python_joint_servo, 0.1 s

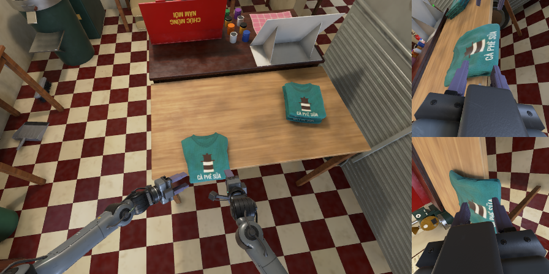R joints -18 2 -22 101 22 -36 87, 449 -137 860, 72 2 -69, -69 -3 -72, 45. L joints 26 35 -74 74 -5 21 -19, 467 52 844, 40 -84 -36, -67 0 -74, 45. Torso joints 566. Base. Head -8 62. Camera 224 -9 1680, 47 -7 -88, -14 -99 0
right.servo_j([-0.309, 0.038, -0.385, 1.761, 0.390, -0.630, 1.513])
right.gripper.move(0.045)
left.servo_j([0.454, 0.616, -1.293, 1.285, -0.082, 0.363, -0.328])
left.gripper.move(0.045)
torso.move(0.566)
base.move(0.000, 0.000, 0.000)
head.move(-0.139, 1.082)

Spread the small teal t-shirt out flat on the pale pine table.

right.servo_j([-0.294, 0.032, -0.377, 1.768, 0.393, -0.669, 1.508])
left.servo_j([0.472, 0.634, -1.286, 1.324, -0.118, 0.297, -0.291])
head.move(-0.140, 1.080)
